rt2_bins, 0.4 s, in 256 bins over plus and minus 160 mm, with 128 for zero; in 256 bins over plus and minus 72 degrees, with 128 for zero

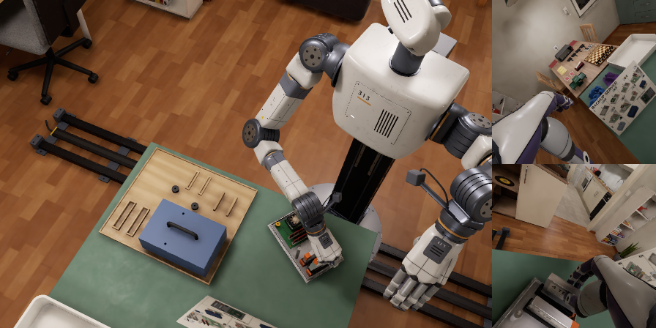R 384 91 108, -5 4 -100, 29 96 2, 9, tips 19 34 124, 24 59 125, 6 57 124, -10 43 56, -22 42 50. L 522 259 603, 0 0 -100, -100 0 0, 96, tips 15 12 123, 21 -106 124, 4 -106 125, -13 -107 122, -28 -104 102. Base. Camera 954 171 1487, -42 -30 -86, -62 79 3

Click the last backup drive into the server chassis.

0 130 128 125 134 138 129 255 128 128 128 128 128 128 128 128 128 128 128 128 128 128 128 128 128 128 128 128 128 0 128 128 128 128 128 128 128 128 128 128 128 128 128 128 128 128 128 128
